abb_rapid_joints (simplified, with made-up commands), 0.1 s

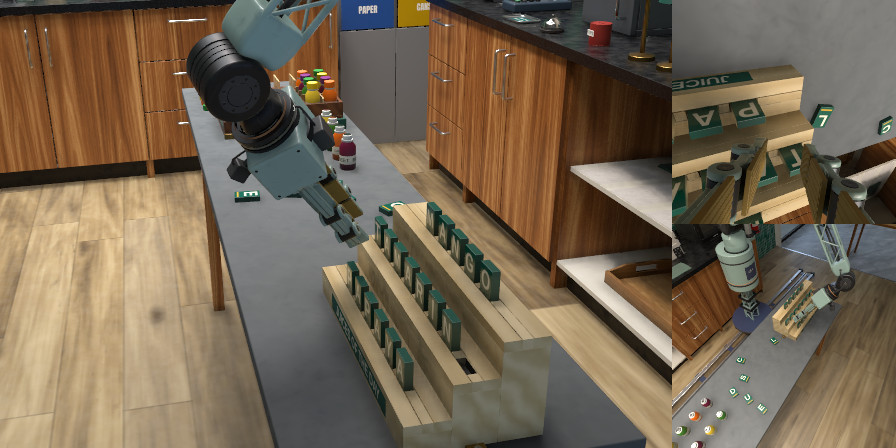R joints 10 60 80 -28 73 18, 756 -278 154, -53 -36 -77, -6 -89 46, 40. Torso joints 226. Camera 1035 858 642, -20 -90 -39, -97 23 -2
MoveAbsJ [9.8,59.5,80.4,-27.5,73.3,17.6], v10, fine, tool0;
g_MoveTo 39.8;
Set_torso [226.0];

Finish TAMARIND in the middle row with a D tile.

MoveAbsJ [12.2,56.9,86.5,-35.0,63.8,22.6], v400, fine, tool0;
